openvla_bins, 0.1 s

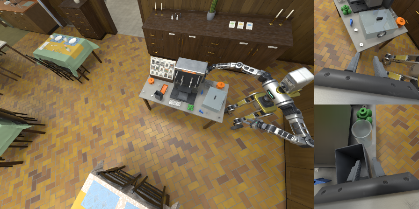R 723 -493 1689, -46 26 85, 17 -91 37, 34. L 977 178 1147, -24 -18 95, 85 -52 11, 40. Base. Camera 1571, -12 -40 -91

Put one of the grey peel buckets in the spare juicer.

128 128 128 128 128 128 0 128 128 128 128 128 128 92 128 128 128
